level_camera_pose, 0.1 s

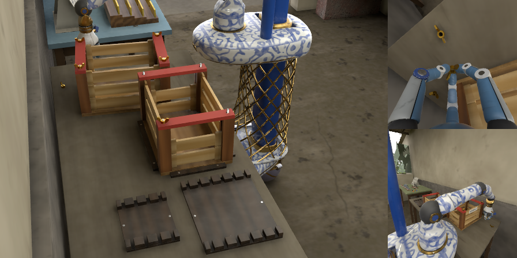R -461 1109 2013, 0 100 0, 70 1 -72, 11, tips 0 -14 146, 12 8 146, -10 6 146. Base. Camera 1953, 0 59 80, 100 0 0
R385777753500600500570501428011t500500500i500500500m500500500 B500500500

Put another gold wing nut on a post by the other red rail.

R385761753500600500570500428000t500509496i491492495m507495496
